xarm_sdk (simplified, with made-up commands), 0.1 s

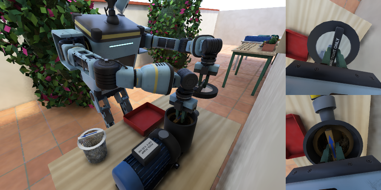R 587 -19 179, 1 1 -100, 100 0 1, 16. L 575 215 271, 0 -1 -100, 99 16 0, 17. Base. Camera 800 -475 592, -62 60 -50, 71 71 -3
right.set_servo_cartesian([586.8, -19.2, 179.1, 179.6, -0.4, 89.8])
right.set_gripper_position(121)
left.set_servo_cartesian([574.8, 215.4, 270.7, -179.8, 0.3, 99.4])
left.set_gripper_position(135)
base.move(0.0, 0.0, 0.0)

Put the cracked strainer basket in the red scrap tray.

right.set_servo_cartesian([587.1, -19.1, 211.7, 179.5, -0.4, 89.7])
right.set_gripper_position(67)
left.set_servo_cartesian([574.5, 215.3, 271.8, -179.9, 0.3, 99.3])
left.set_gripper_position(1)
base.move(0.0, -0.1, 0.0)
